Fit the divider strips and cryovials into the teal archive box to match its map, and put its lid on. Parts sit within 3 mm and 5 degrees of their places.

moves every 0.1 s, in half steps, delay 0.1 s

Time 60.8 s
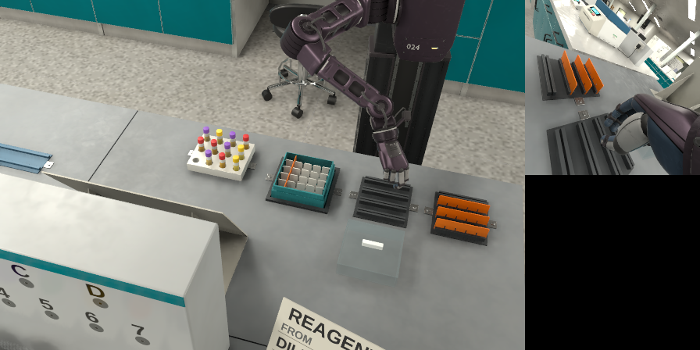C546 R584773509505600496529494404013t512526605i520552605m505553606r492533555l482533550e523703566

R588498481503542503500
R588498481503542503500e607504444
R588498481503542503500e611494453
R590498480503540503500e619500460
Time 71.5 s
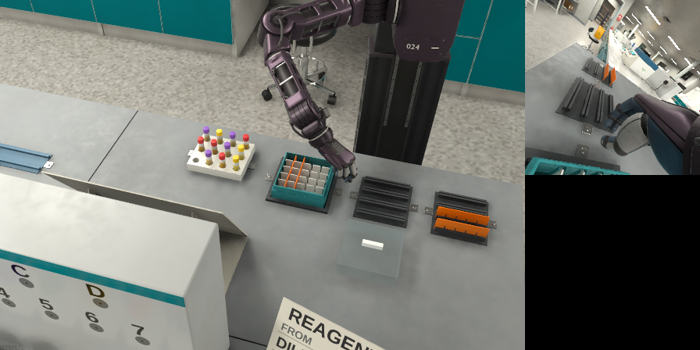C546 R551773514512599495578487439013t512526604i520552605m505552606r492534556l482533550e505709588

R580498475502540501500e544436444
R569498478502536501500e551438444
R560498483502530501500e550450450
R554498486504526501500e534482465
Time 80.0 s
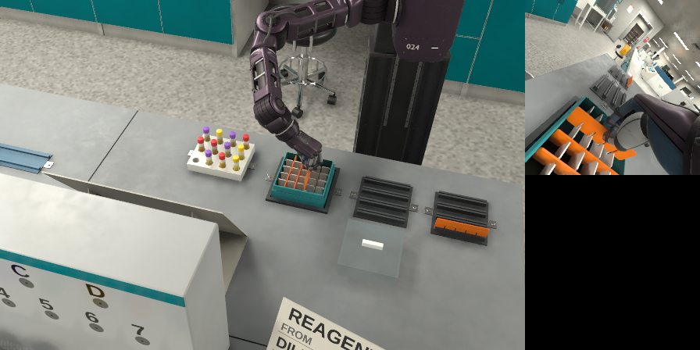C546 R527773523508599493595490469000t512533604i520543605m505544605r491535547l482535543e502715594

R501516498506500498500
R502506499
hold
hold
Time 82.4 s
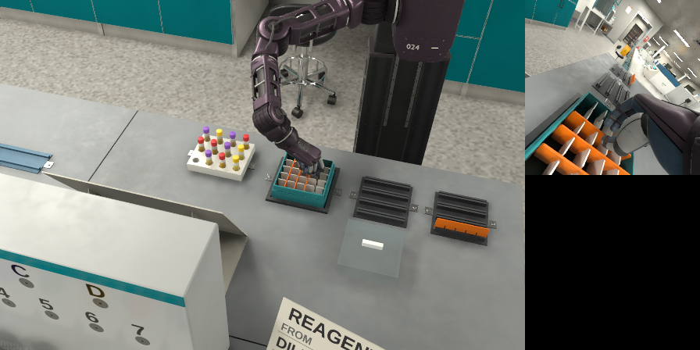C546 R527776522509600497594490469013t512526604i520552605m505552605r491534552l482534548e504716591

R510474499497496490500r500500502l500500501
R516480498497494488500r500500502
R516496498497496490500l501500501
R512510499498498494500
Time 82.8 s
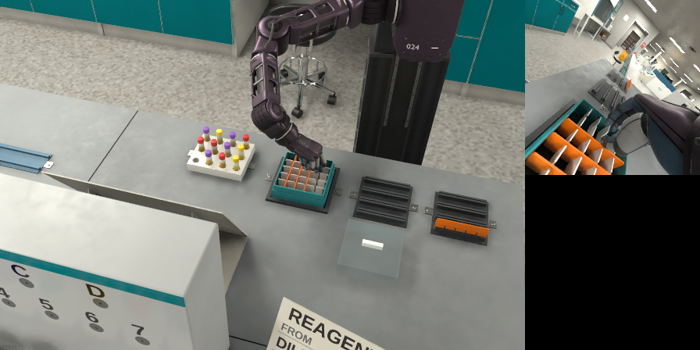C546 R529772522515599495595484471013t512526604i520552605m505552605r491534554l481534549e503716592

R504520501r500500501
R502520501l500499501
R501514502
R502506501
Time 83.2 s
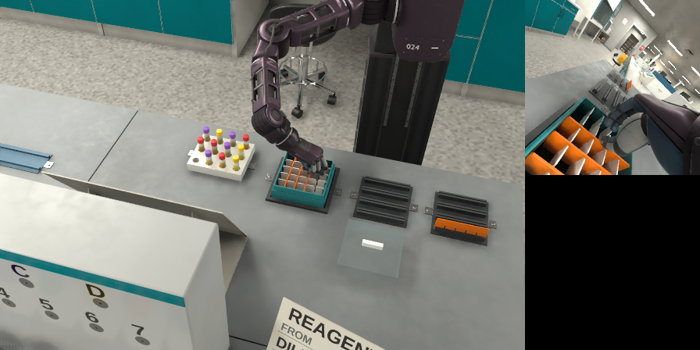C546 R530776522517598495594482472013t512526604i520552605m505552605r491534556l482533550e504718591

R502502501
hold
hold
R502496501t501500501e500490494
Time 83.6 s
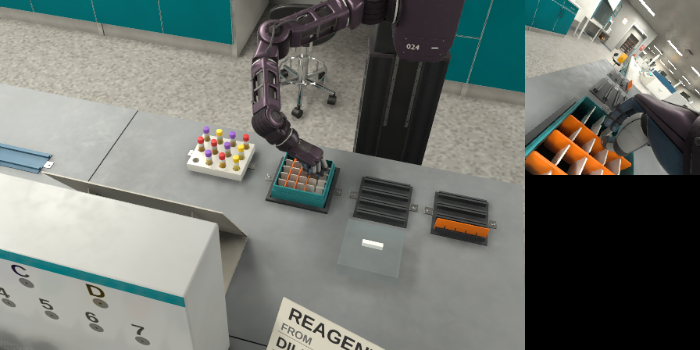C546 R530776522517598495594483472013t512526604i520552605m505552605r491534556l482533550e504718591

R502490501e499490496
R508486498
R515484496
R537482485502504499500
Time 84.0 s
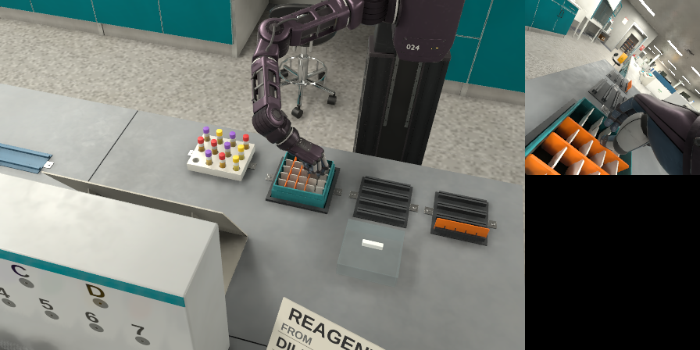C546 R531775521517598495594483472013t513526605i520552605m505552605r491534556l482533550e504717590

R559484475502512501500
R572488469502524501500
R574494468502534501500
R575498470502538501500e506482486
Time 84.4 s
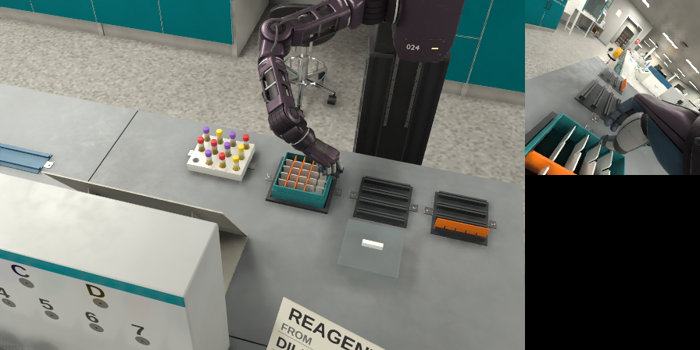C546 R541772516516599495591484462013t513526605i520552605m505552605r491534556l482533550e505716588

R575498470503540503500
R575498470503542503500
R574498468503542503500
R574498468505542503500
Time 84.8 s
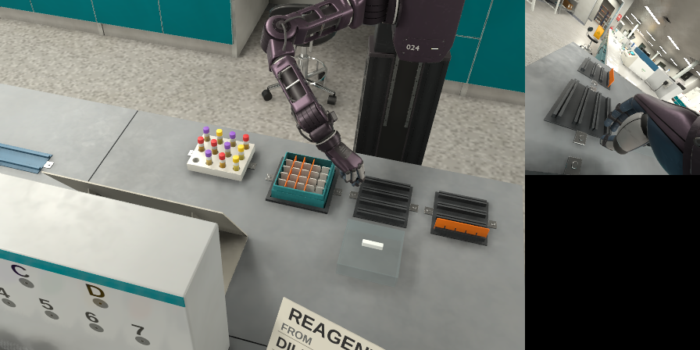C546 R553772511512599494580487441013t513526605i520552605m505552605r491534556l482533550e507711584

R572498469505540503500e545444446
R571498471502540501500e552444443
R569498474502538501500e552466448
R571498473504538501500e547494453
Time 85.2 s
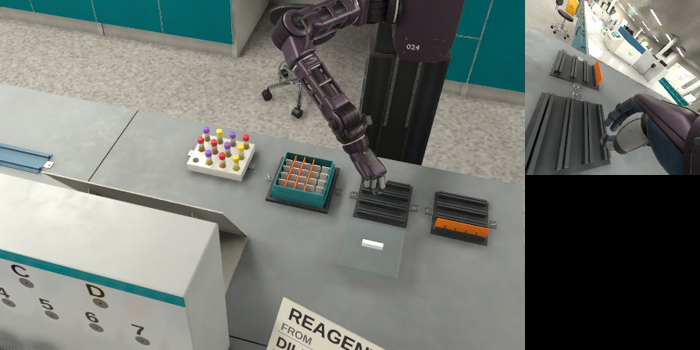C546 R569772504509599494559490420013t513526605i520552605m505552605r491534556l482533550e515701574

R572498469505540503500e544520456
R571498465502542501500e547528455
R573498464501544502500e557524452
R574498468502542501500e567514452
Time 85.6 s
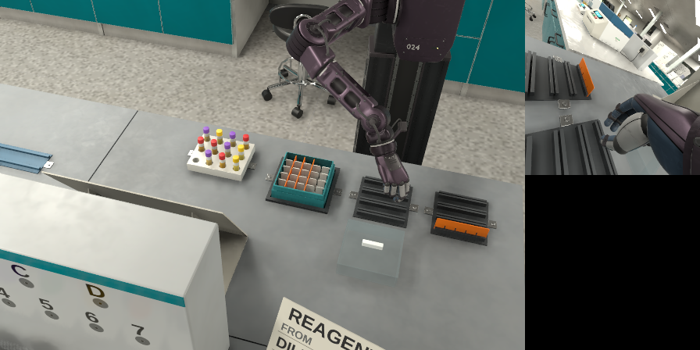C546 R582772497506600495536494407013t513526605i520552605m505552605r491534556l482533550e525702565

R575498470503542503500
R574498468503542503500
R574498468503542503500
R574498468503540503500
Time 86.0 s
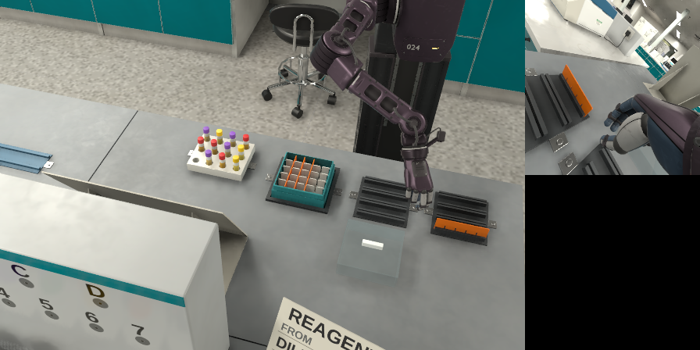C546 R596772491503600497508496400013t513526605i520552605m505552605r491534556l482533550e539705555

R572498469503540503500
R572500469503540503500e609510475
R572500469503540503500e619512480
R571510471502528501500
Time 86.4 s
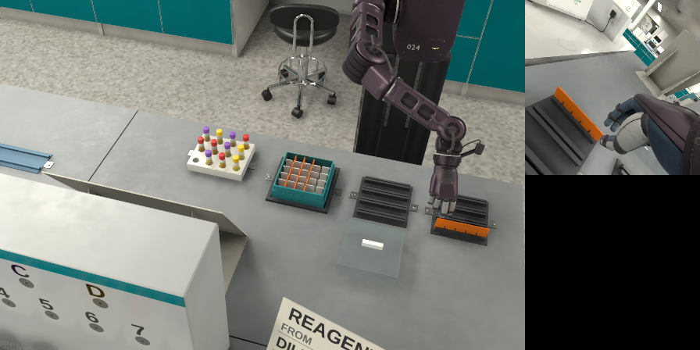C546 R610772484501600499481499402013t513526605i520552605m505552605r491534556l482533550e559708548

R566522475501514502500e589548499
R545532483e557556504
R521534492e528552504
R503524497
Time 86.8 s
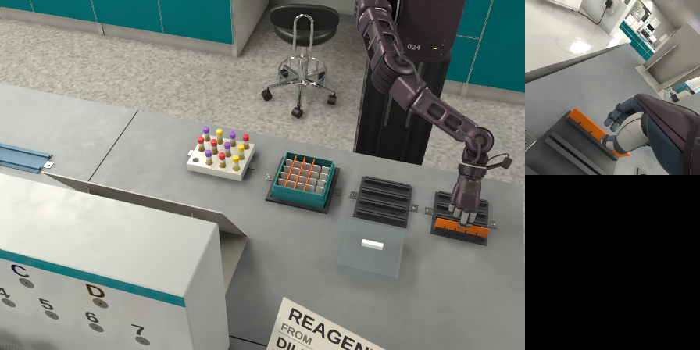C546 R621777480500600501472501404013t513526605i520552605m505552605r491534556l482533550e577715547

hold
hold
hold
Rt500506499i500496500m500495500
hold
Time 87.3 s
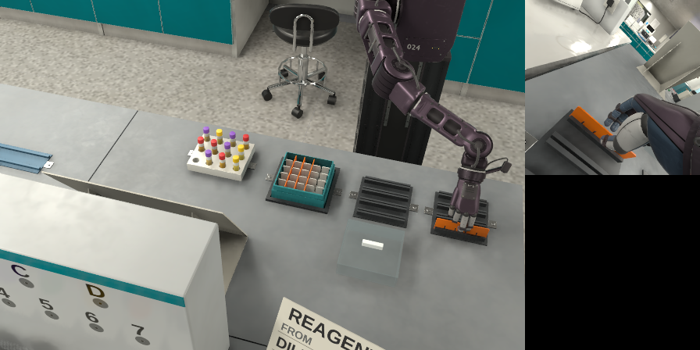C546 R621779479500600500472500404013t513526605i520552605m505552605r491534556l482533550e578719547

Rt500506500i500495500m500495500
Rt500504500i500495500m500495500
Rt499504500i500495500m500495500
Rt499504500i500495500m500495500
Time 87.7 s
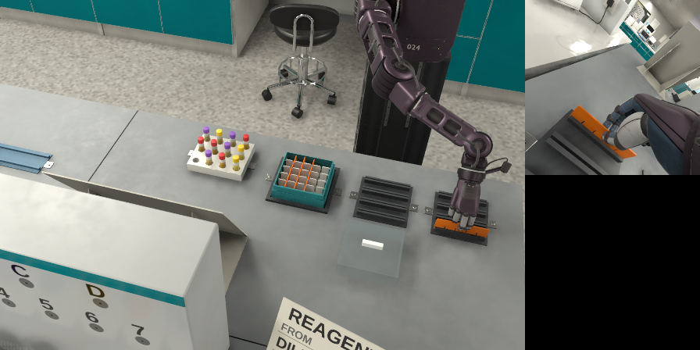C546 R620779479500600500472500404001t513533605i520547605m506547605r491534556l482533550e578719547

Rt500504498i499499499m500499498
Rt501509496i498498498m499498497r500500498l500501498
Rt502513495i498496498m499496497l501500498
Rr500500497l501500498
